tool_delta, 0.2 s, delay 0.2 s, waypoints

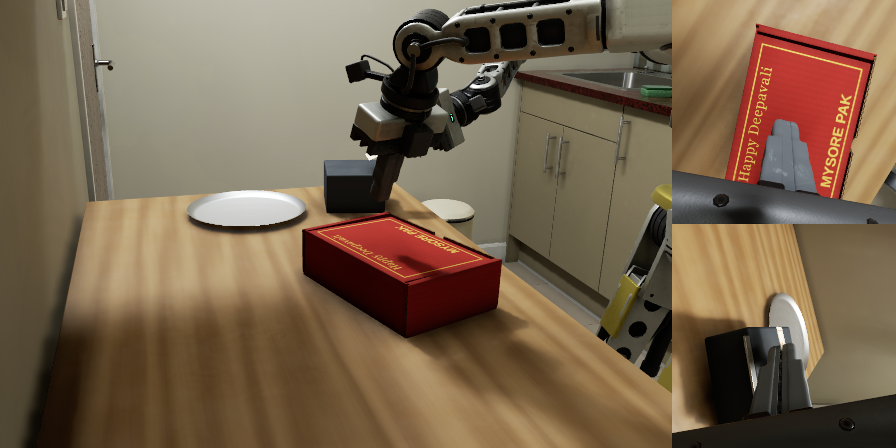R 124 277 1294, -81 35 -47, -37 -93 -5, 0. L 62 256 893, -20 94 28, 83 1 56, 0. Base. Camera 405, 0 32 95, 100 -1 0

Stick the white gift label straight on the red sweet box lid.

R585513561501514494499 L500500500499500500500 B500500500
